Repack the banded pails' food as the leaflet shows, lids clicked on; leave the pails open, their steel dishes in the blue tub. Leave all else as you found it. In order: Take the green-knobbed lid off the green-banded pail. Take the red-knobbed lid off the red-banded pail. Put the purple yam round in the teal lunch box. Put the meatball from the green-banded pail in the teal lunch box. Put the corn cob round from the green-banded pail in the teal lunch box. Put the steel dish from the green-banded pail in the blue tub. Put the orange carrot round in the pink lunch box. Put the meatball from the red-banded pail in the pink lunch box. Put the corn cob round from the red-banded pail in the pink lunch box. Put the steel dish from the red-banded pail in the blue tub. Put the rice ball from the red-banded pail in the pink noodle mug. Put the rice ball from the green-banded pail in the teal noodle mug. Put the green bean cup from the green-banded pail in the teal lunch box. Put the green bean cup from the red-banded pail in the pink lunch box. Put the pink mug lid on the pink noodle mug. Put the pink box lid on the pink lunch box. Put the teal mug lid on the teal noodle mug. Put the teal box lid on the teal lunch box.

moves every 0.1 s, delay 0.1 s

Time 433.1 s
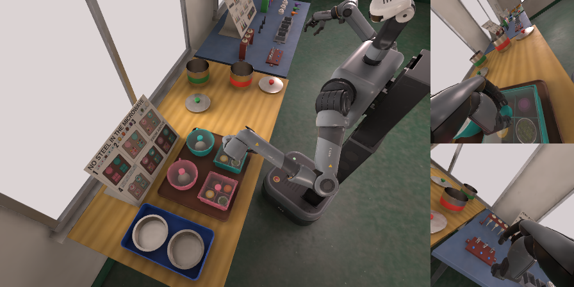C556 R645695586477597511411475539026t517517623i526576625m506543574r487541566e732697517 L520732398500600503514503401020t516474624i525437626m506439624r486457557e602702344

L501497500t500502500i500498500m500497500
L500488500t500505500i501493500m500493500r500501501
L500477499t501510500i501488499m500488500r500501505
L500467499t500514500i501485499m500484500
L499461498t500516500i502484499m500482500r500501505
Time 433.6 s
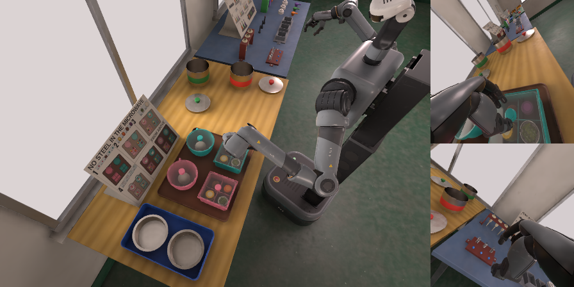C556 R645695586477597511411475539026t517517623i526576625m506543574r487541566e732697517 L520725398500600503514503401037t517482624i526427625m506429624r487458559e601701343

L497457495t500517500i502483500m500482500r500501505
L496455491t500515500i501485500m500484500
L493458484t500508500m500490500r500501503
L490464477r500501502
L487476473
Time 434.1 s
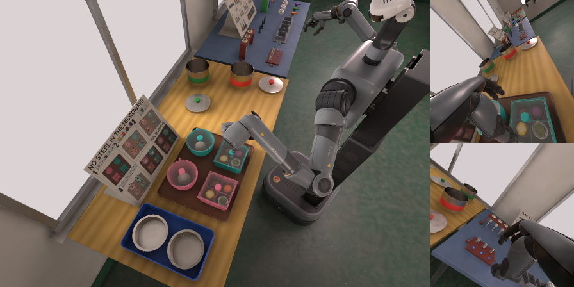C556 R645695586477597511411475539026t517517623i526576625m506543574r487541566e732697517 L518702392499600503514503401081t516503624i528405625m506405625r487459566e593696341

L487487472e493485493
L489494475e499481489
L491498481500500500500e500486492
L494500488
L497501494
